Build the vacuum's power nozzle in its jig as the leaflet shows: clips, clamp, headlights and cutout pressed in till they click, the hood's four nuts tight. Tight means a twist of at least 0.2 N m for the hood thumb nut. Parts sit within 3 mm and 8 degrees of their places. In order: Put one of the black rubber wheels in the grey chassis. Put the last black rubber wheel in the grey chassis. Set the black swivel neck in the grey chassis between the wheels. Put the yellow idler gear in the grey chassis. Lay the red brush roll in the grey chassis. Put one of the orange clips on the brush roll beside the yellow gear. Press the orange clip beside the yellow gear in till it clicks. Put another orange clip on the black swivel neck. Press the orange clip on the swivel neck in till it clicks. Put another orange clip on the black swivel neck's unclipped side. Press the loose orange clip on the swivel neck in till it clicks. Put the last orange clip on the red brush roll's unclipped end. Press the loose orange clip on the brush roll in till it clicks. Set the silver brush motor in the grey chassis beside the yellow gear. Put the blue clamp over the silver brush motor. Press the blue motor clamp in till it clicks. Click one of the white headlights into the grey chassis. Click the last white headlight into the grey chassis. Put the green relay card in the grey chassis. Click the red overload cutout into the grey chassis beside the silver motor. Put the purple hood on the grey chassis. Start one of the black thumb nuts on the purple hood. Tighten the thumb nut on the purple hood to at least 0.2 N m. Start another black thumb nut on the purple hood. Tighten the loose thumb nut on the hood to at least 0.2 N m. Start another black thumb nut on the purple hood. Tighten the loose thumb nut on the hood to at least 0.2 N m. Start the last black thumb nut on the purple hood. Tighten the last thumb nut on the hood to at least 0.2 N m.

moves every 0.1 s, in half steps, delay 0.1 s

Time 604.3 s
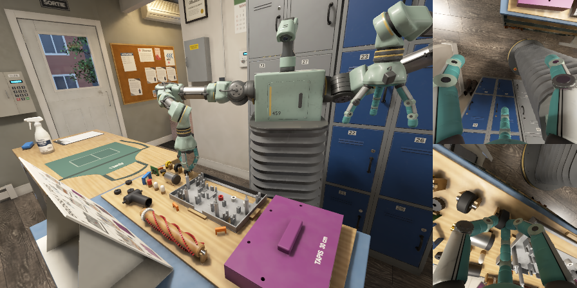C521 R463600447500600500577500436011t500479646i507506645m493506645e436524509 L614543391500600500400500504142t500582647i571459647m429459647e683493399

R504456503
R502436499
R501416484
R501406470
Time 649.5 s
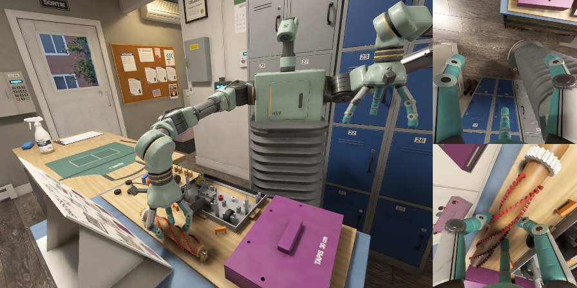C521 R461604363500600500563500577050t500466647i516516651m464521647e457547433 L614543391500600500400500504142t500582647i571459647m429459647e683493399

Ri489486496
Ri489486496
Rt500505498i488485492m506496499
Rt500511497i483482487m513493497
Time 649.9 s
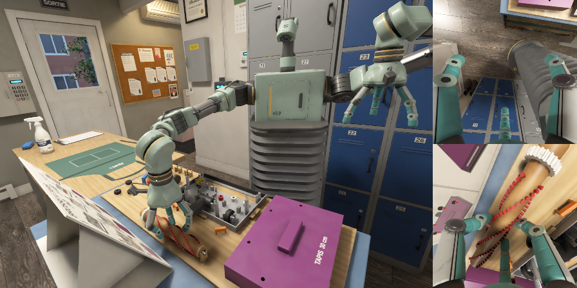C521 R461605363500600500563500577048t500466647i513516651m464521647e457547433 L614543391500600500400500504142t500582647i571459647m429459647e683493399

Rt500515495i478479483m517490495
R499494498498500501500
Rt500516495i483478487m508493497
Ri487478489m503493499
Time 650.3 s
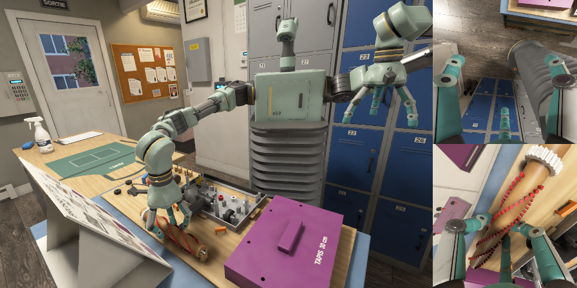C521 R461605363500600501563499578036t500467646i505515647m477517644e457547433 L614543391500600500400500504142t500582647i571459647m429459647e683493399

Rt500515495i485479488m506493498
hold
hold
R500488500
